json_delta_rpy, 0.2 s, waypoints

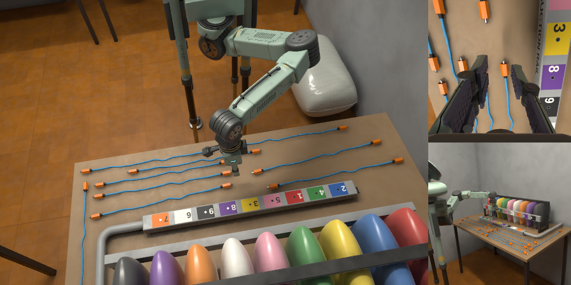R 704 -24 124, 0 10 -99, 100 -6 -1, 30. Base. Camera 1200 -120 1078, -53 4 -85, 16 99 -5

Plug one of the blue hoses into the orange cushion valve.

{"arm": {"position": {"x": 8.0, "y": -40.0, "z": -34.0}, "rotation": {"roll": 0.0, "pitch": -0.5, "yaw": 5.5}}, "base": {"forward": -0.1, "left": -0.2, "turn_left": 0.0}}
